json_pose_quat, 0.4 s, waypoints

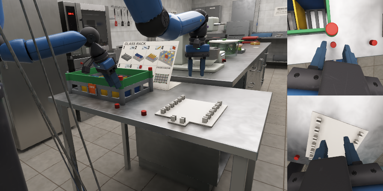R 603 -251 142, -1 0 -100, 49 -87 0, 40. L 387 36 112, 39 -11 -91, -26 -97 0, 40. Base. Camera -229 -553 327, 78 55 -31, 57 -82 -5
{"right": {"position": [0.603, -0.251, 0.142], "rotation": [0.000, 0.967, 0.255, -0.003], "gripper": 0.040}, "left": {"position": [0.387, 0.036, 0.112], "rotation": [0.028, 0.970, -0.129, 0.205], "gripper": 0.040}, "base": [0.000, 0.000, 0.000]}

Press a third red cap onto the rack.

{"right": {"position": [0.603, -0.250, 0.142], "rotation": [0.001, 0.967, 0.255, -0.003]}, "left": {"position": [0.387, 0.037, 0.052], "rotation": [0.030, 0.970, -0.129, 0.206]}}
